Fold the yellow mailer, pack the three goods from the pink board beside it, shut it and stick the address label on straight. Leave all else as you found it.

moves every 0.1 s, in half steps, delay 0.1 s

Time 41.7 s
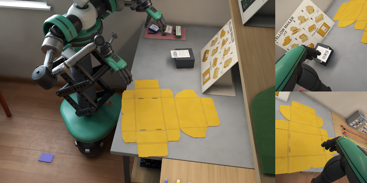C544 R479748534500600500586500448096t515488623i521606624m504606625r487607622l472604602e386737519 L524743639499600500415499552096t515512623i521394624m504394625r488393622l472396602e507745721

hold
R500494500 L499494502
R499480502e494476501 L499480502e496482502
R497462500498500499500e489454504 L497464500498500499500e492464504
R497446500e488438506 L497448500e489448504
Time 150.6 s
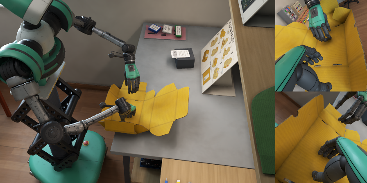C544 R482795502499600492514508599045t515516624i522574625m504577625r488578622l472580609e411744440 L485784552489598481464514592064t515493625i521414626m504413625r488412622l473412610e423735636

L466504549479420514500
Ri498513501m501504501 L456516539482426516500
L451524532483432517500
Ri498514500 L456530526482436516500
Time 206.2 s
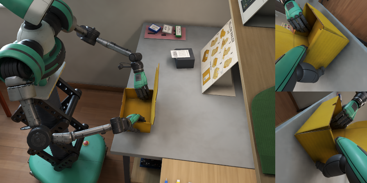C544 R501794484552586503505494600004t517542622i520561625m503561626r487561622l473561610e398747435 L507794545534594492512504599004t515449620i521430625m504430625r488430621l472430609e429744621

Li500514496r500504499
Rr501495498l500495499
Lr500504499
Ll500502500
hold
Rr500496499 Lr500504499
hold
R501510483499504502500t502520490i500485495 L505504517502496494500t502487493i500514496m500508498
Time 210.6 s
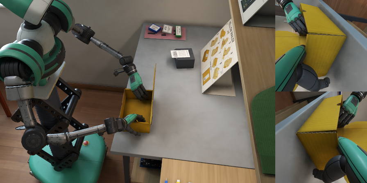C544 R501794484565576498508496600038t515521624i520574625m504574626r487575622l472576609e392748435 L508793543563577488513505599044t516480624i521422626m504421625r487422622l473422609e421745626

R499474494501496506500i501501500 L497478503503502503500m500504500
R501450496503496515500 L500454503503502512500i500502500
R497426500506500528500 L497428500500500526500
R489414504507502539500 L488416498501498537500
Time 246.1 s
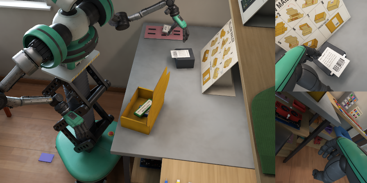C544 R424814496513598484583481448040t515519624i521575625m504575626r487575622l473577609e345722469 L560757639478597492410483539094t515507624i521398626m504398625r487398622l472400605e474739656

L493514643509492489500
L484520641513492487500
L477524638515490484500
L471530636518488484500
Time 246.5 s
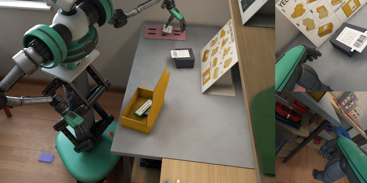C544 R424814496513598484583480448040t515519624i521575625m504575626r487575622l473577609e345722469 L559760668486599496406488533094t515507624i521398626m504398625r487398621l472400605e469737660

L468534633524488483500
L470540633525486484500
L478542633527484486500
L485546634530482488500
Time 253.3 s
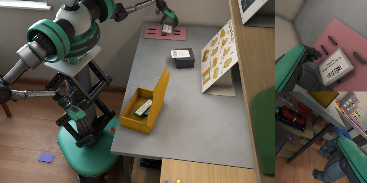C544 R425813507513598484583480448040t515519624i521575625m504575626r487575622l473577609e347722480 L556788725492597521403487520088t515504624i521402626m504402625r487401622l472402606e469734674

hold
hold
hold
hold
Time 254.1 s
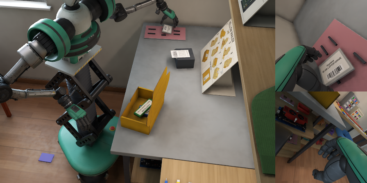C544 R425814508513598484583480448040t515519624i521575625m504575626r487574622l473577609e346722482 L556788724492597521403487520088t515504624i521402626m504402625r487401622l472402606e469735675

L498510506478498498500
L499512507478498498500
L499512507478498498500
L498512506478498498500
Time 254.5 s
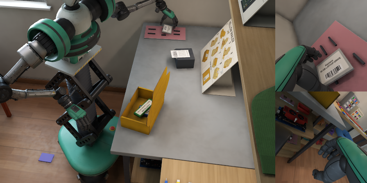C544 R425814508513598484583480448040t515519624i521575625m504575626r487574622l473577609e346722482 L556790725493599509403491521088t515504624i521402626m504402625r487401622l472402606e473732676

L497510503483498496500
L499510502
L498512499
L500508500
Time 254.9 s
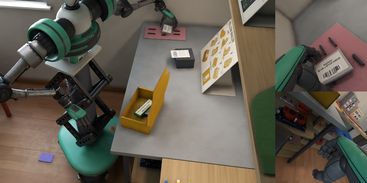C544 R425814508513598484583480448040t515519624i521575625m504575626r487574622l473577609e346722482 L555793725494600497402495520088t515504624i521402626m504402625r487401622l472402606e478728677

L500508500
hold
L500504500
L500506500
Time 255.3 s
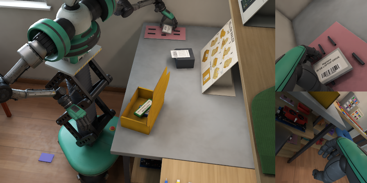C544 R425814508513598484583480448040t515519624i521575625m504575626r487575622l473577609e346722482 L556794725494600497402495520088t515504624i521402626m504402625r487401622l472402606e479728676

L500500500
hold
hold
hold
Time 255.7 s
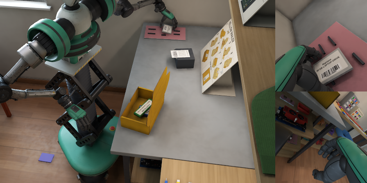C544 R425814508513598484583480448040t515519624i521575625m504575626r487574622l473577609e346722482 L556794725495600497402495520088t515504624i521402626m504401625r487401622l472402606e479728676

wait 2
Lt500499500m500501500r500501500l500501501
L500500500499500502500t500494500i500506500m500507500r500506500l500506503
Lt500489500i500511500m500512500r500512500l500510504
Lt500489500i500511500m500512500r500512500
Lt500489500i500511500m500512500r500512500l500508501
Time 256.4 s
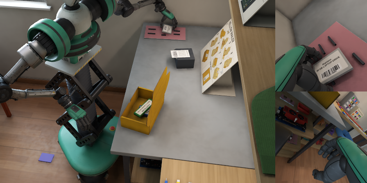C544 R425814508513598484583480448040t515519624i521575625m504575626r487574622l473577609e346722482 L556794725494600497402495520076t515498625i521408626m504407625r487407622l472408608e480727676

Lt500499500i500499500m500499500r500503500l500502500
Lt500491500i500502500m500499500
Lt500482499i500505500m500500499r501501500
Lt500479499i500509500m500503499
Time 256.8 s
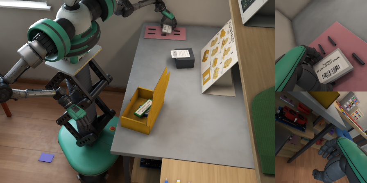C544 R425814508513598484583480448040t515519624i521575625m504575626r487575622l473577609e346722482 L556794725494600497402495520068t516495625i521412626m504412625r487414622l472413609e480727676

Lt500479498i500512499m500507499l500501500
Lm500508499l500504500
Lm500508500
Lm500507500r500503500l500502500
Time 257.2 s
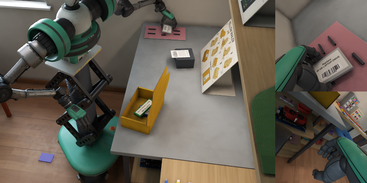C544 R425814508513598484583480448040t515519624i521575625m504574626r487574622l473577609e346722482 L556794725494600497402495520065t515493624i521413625m504413625r488413622l472416609e480727676

hold
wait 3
L500494500
L500488500
L500482500
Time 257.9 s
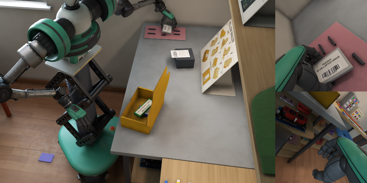C544 R425814508513598484583480448040t515519624i521575625m504575626r487575622l473577609e346722482 L556794725494600497402495520065t515493624i521413625m504413625r488413622l472416609e480727676

L498478499
L501470498
L500466500
L500474500
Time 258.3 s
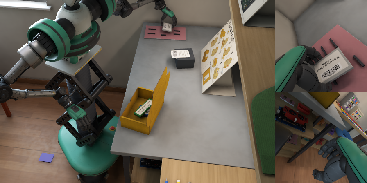C544 R425814508513598484583480448040t515519624i521575625m504575626r487575622l473577609e346722482 L556789725494600497402495520065t515493624i521413625m504413625r487413622l472416609e477728677

L500488500
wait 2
L500498500
hold
L500496500
L500496500
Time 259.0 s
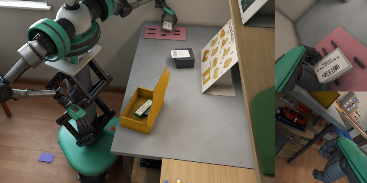C544 R425814508513598484583480448040t515519624i521575625m504575626r487575622l473577609e346722482 L556787725494600497402494520065t515493624i521413625m504413625r487413622l472416609e477728677

hold
hold
L500450497506498499500
L500408487511496499500
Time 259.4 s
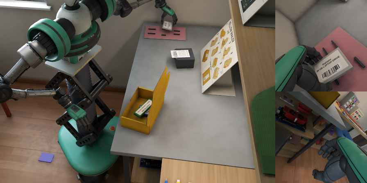C544 R425814508513598484583480448040t515519624i521575625m504575626r487575622l473577609e346722482 L556786725494600497402494520065t515493624i521413625m504413625r487413622l472416609e477728678

L494418449514496498500
L488464406511496499500
L484492379508498499500
L484494367501504498500
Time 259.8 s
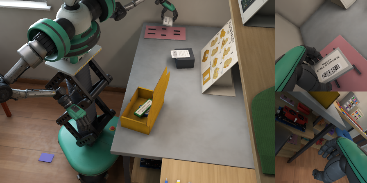C544 R425814508513598484583480448040t515519624i521575625m504575626r487575622l473577609e346722482 L555773716495600505402494517065t515493624i521413625m504413625r487413622l472417609e465736676

L485494359494508498500
L484494357491510498500
L483494355490510500500t499479498
L481494354490512500500
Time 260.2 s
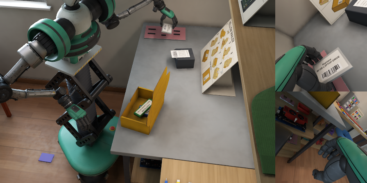C544 R425814508513598484583481448040t515519624i521575625m504575626r487575622l473577609e346722482 L551772689497600505402496521065t515493624i521413625m504413625r487413622l472417609e455746668

L485494375490510500500
L491496428493506499500
hold
L501502498
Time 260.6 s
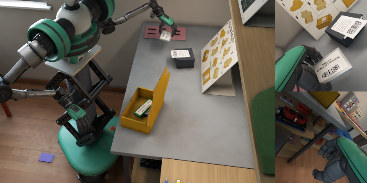C544 R425814508513598484583481448040t515519624i521575625m504575626r487575622l473577609e346722482 L548770666498600500404498527065t515493624i521413625m504413625r487413622l472417609e449751662

L502502501497500500500
hold
B498496502
B493488507
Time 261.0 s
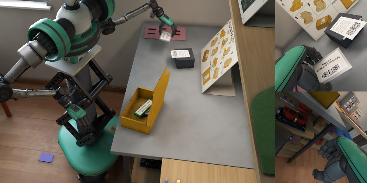C544 R425814508513598484583480448040t515519624i521575625m504575626r487574622l473577609e346722482 L548771666497600499404498527065t515493624i521413625m504413625r487413622l472417609e449751662

B487477513
B483469518
B480463521
B479462522
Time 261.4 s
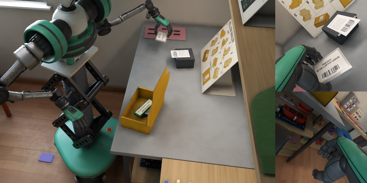C544 R421813504513598484585481450040t515519624i521575625m504575626r487575622l473577609e342722475 L538771665497600498403498524065t515493624i521413625m504413625r487413622l472417609e440751658

B480464521
B484470517
B488478512
L504502501 B494489506
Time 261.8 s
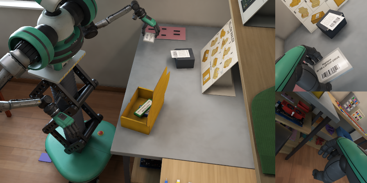C544 R410814494514598485587480455040t515519624i521575625m504574626r487575622l473577609e334722461 L518770662498600499402498518065t515493624i521413625m504413625r487413622l472417609e421751650

hold
hold
hold
hold
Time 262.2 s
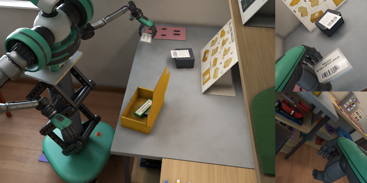C544 R409814493514598485588480456040t515519624i521575625m504575626r487574622l473577609e333722459 L515771661498600498402498517065t515493624i521413625m504413625r487413622l472417609e418751648

Lt501479498m501507499
hold
hold
hold
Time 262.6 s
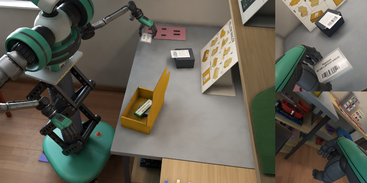C544 R409814492514598485588480456040t515519624i521575625m504575626r487575622l473577609e333722459 L515770661498600499402498517065t515493624i521413625m505413625r487413622l472417609e418751648

hold
hold
L498496445498502499500
L498494391500504497500
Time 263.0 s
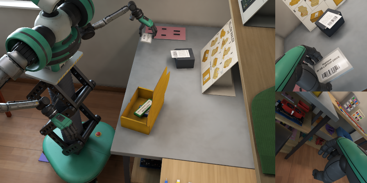C544 R409814493514598485588481456040t515519624i521575625m504575626r487575622l473577609e333722459 L515771661498600498402498517065t515493624i521413625m505413625r488413622l472417609e418751648

L497494359500506497500
L497492359500506497500
L496494361497506497500
L496494361497506497500
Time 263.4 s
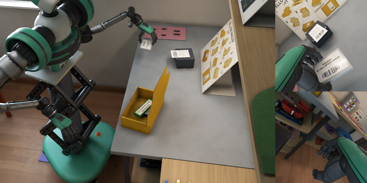C544 R409814493514598485588481456040t515519624i521575625m504575626r487575622l473577609e333722459 L514770637499600499402500520065t515493624i521413625m505413625r488413622l472417609e415754642

L498494362497506497500
L498494362498508499500
L498494362498508499500e524518458
L496494361497506497500
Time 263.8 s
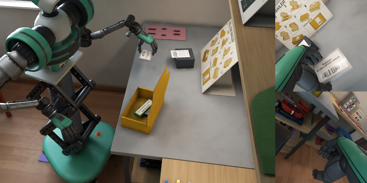C544 R409814493514598485588480456040t515519624i521575625m504575626r487575622l473577609e333722459 L513768609501600497403501525065t515493624i521413625m505413625r488413622l472417609e417757636

L496492361497506497500
L498492362498506496500
L498494362498506496500e552506470
L498494362497506497500e553504466
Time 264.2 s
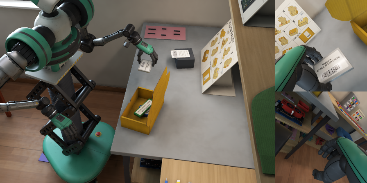C544 R409814493514598485588480456040t515519624i521575625m504575626r487575622l473577609e333722459 L512767581502600497404503529065t515493624i521413625m505413625r488413622l472417609e423760625

L497494364497506497500e563498466
L496492361497506497500e566494456
L496494361497506497500e575488458
L498494362497508497500e580482454
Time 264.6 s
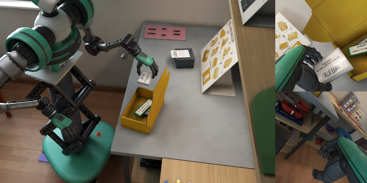C544 R409814493514598485588481456040t515519624i521575625m504575626r487575622l473577609e333722459 L511766553504600496406506532065t515493624i521413625m505413625r488413622l472417609e436760618

L498494362497508497500e587472452
L497494372497506497500e586464454
L500494418e559472471
L501498467
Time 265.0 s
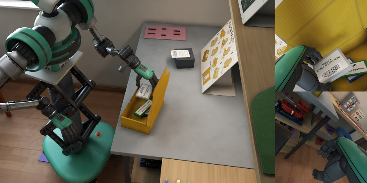C544 R409814493514598485588480456040t515519624i521575625m504575626r487575622l473577609e333722459 L510765526506600495407508537065t515493624i521413625m505413625r488413622l472417609e453755608

hold
hold
hold
hold
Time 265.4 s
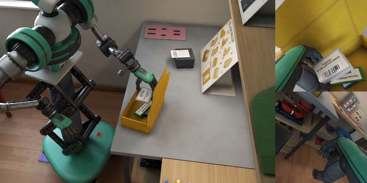C544 R409814493514598485588480456040t515519624i521575625m504575626r487575622l473577609e333722459 L510764522506600494407508537065t515493624i521413625m505413625r488413622l472417609e456754606

hold
L500500500
hold
hold
L494530501
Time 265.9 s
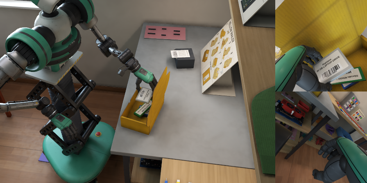C544 R409814493514598485588481456040t515519624i521575625m504575626r487575622l473577609e333722459 L510765522506600494407508537065t515493624i521413625m505413625r488413622l472417609e456754607

L489562501t502479498i499512500r499503499
L490584502
L496578502
L499566502
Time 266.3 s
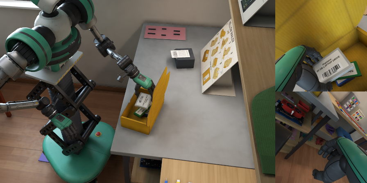C544 R409814493514598485588481456040t515519624i521575625m504574626r487575622l473577609e333722459 L509777522506600494407508537065t517493624i521413625m505413625r487414621l472417609e452756609

L499550502
L500534500t499479498i500512500m500506499r501503500
L500520500
L500508500
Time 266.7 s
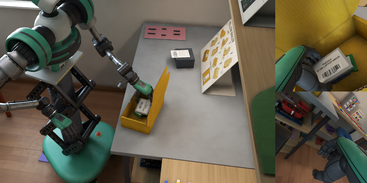C544 R409814493514598485588481456040t515519624i521575625m504575626r487575622l473577609e333722459 L509787522506600494407508537065t517493624i521413625m504413625r487414621l472417609e449757611

hold
hold
Le509496505
L500498500e530486517
Lt498479499e553472527
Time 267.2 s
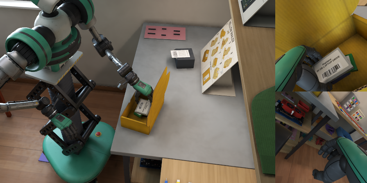C544 R409814493514598485588480456040t515519624i521575625m504574626r487575622l473577609e333722459 L509787522506600494407508537065t516493624i521413625m504413625r487414621l472417609e449757611

Le563464530
L503498500e563460527
Le559458522
hold
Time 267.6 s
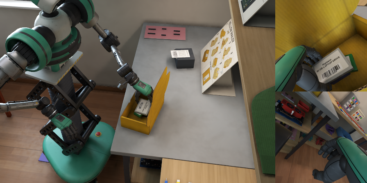C544 R409814493514598485588481456040t515519624i521575625m504575626r487575622l473577609e333722459 L509787522506600494407508537065t515494625i521413625m504413625r487414621l472417609e460750617

hold
hold
hold
R557486484494472508500t500502500m500498499r500497500l500497500 Lt500489500i500505500m500503500r500502500
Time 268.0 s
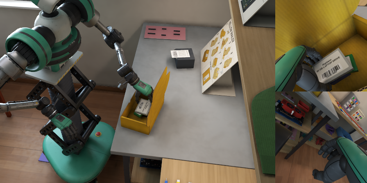C544 R409814493514598485588481456040t515519624i521575625m504575626r487575622l473577609e333722459 L509787522506600494407508537065t515494625i521413626m504413625r487414621l472417609e464747618

R615470469486444514500t501508499i499497500m500497499 L500498500t499500500i500501500m500501500r500501500e506494502
R646454458482430516500t500502500i500498500r500498500l500498500 L500498500t500501500i500499500m500499500r500499500l500499500
R642448460482432516500t500505499i500497500l500499500 L503492500t500501500i500498500m500498500r500498500l500498500
R633438458482436516500t500511498i500494499m500496500 L500470500t500501500i500497500m500497500r500497500l500497500
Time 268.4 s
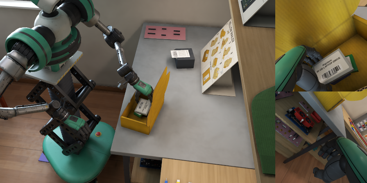C544 R430808486511597480599487492034t515524624i521573625m504572625r487572622l473574609e342721451 L509787522506600494407508537069t514496625i521412625m504412625r487413621l472416609e465746618

R626428458484438513500t500498500i500499500m500500501 L499440504t500502500i500497500m500497500r500497500l501499500
R619418457485442509500t500495501 L497412516t500506500i500493500m500493500r500492500l500490498
R614410461487444507500 L496396527498502496500t501505500l500490497
R609402470488446506500 L491386518490512477500
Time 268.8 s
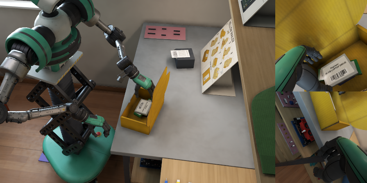C544 R455794477512596474594497534032t515524624i521571625m504571626r487572622l473574609e357717441 L509774524506600494407508537079t514500625i521406626m504407625r487407621l473409608e467745619

R606396483490444502500 L486384502484522456500e511478547
R606404508496442499500m500500499 L482384491478526444500e506478551
R609418534502438494500 L483392489477526446500e502480548
R612444559510432490500 L489432491485518465500
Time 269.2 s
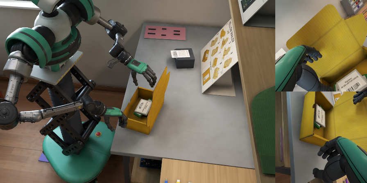C544 R477775476521594475574502568034t515522624i521571625m504571625r487572622l473574609e371716438 L507750524533592479420539546083t515502625i521404626m504404625r487404621l473404606e469740627

R606468570516432487500 L495474496494508485500
R572486550513454487500
R529494521
R500498503
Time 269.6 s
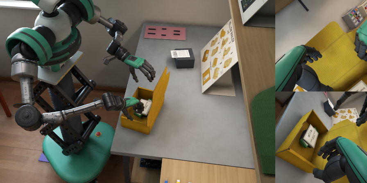C544 R496769487535594493543491590034t515522624i521571625m504572625r487572622l473574609e391724442 L507745523541587473428550548083t515502625i521404626m504404625r487404621l473404606e469739631

L497498500
R497500500500500500500
hold
hold
